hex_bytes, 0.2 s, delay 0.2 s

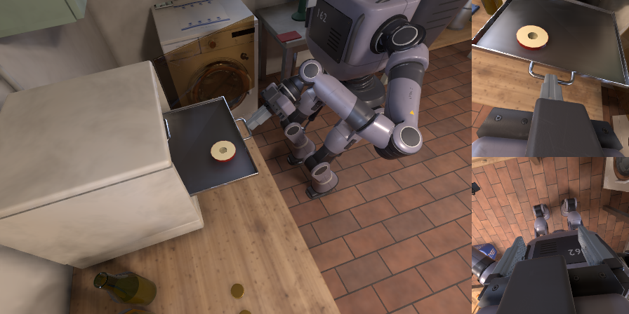R 180 292 804, 0 100 0, -31 0 95, 94. L 10 495 478, -78 53 -34, -40 0 92, 0. Camera 681, -6 81 59, 100 7 0

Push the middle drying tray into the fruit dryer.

8008008008008008000008E082B9697DD812819FFF
